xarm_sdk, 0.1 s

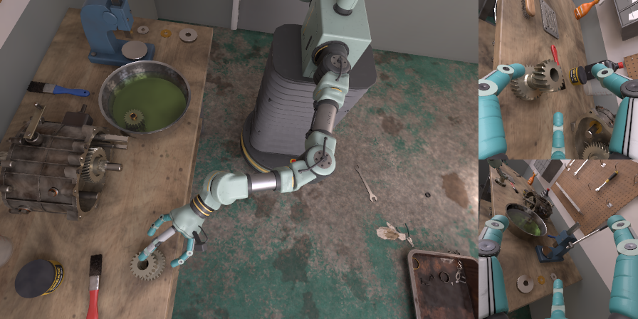R 449 -123 344, 59 81 -7, 80 -56 21, 142, tips 0 -82 147, 71 41 147, -71 41 147. L 529 835 132, 63 66 -40, 28 29 92, 103, tips 0 60 147, 52 -30 146, -52 -30 147. Camera 384 857 839, -6 -39 -92, -99 -8 10
right.set_servo_cartesian([449.0, -123.4, 344.2, 109.0, -77.3, 125.4])
right.set_gripper_position(850)
right.move_thumb(0.0, -81.8, 146.7)
right.move_index(70.7, 40.8, 146.7)
right.move_middle(-70.7, 40.8, 146.7)
left.set_servo_cartesian([529.0, 834.6, 131.9, 113.7, -0.1, 136.4])
left.set_gripper_position(619)
left.move_thumb(0.0, 59.9, 146.9)
left.move_index(52.0, -29.6, 146.5)
left.move_middle(-51.6, -29.6, 146.5)

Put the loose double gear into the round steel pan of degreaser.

right.set_servo_cartesian([448.9, -123.4, 344.2, 108.8, -77.3, 125.7])
left.set_servo_cartesian([536.2, 841.5, 123.1, 115.0, 0.2, 136.4])
left.set_gripper_position(622)
left.move_thumb(0.0, 60.1, 146.9)
left.move_index(52.4, -29.8, 146.5)
left.move_middle(-51.8, -29.8, 146.5)
